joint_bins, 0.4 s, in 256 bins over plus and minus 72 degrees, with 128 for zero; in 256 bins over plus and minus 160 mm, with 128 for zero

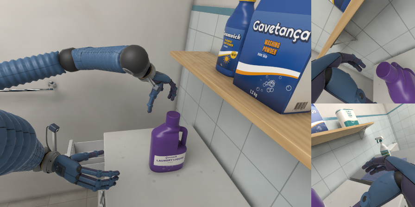R joints 123 13 -132 133 -142 112 36, 642 -40 201, 93 23 -29, 28 -94 16, 116, tips 15 -27 139, 23 111 142, 6 111 142, -11 112 137. L joints 101 26 -80 89 47 -105 78, 856 110 331, 13 16 -98, -87 -46 -19, 100, tips 15 16 142, 24 -99 142, 6 -99 142, -9 -32 71. Torso joints 345. Camera 646 -496 675, 26 84 -48, 96 -25 8

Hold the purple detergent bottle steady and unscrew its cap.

119 121 124 122 123 135 155 255 128 128 128 128 128 128 128 128 128 128 128 128 125 126 127 130 121 136 133 220 128 128 128 128 128 128 128 128 128 128 128 128 128
